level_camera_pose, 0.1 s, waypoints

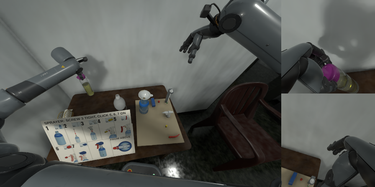R 221 213 437, -23 97 -3, 6 4 100, 96, tips 17 -13 122, 29 106 123, 6 107 125, -18 107 121. L -426 421 537, 0 100 0, 57 0 -82, 38, tips 16 -19 123, 26 -74 125, 6 -73 124, -13 -41 58. Base. Head 6 49. Camera 681, 0 75 66, 100 0 0
R555553359477597497506504600096t500500500i500500500m500500500r500500500 L394605384500600500557500418038t500500500i500500500m500500500r500500500 B500500500 E500500

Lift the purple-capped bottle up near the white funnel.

R554556356456590495502507600096 L397585382500600501544500410024t503470491i499517496m500516494 E505497
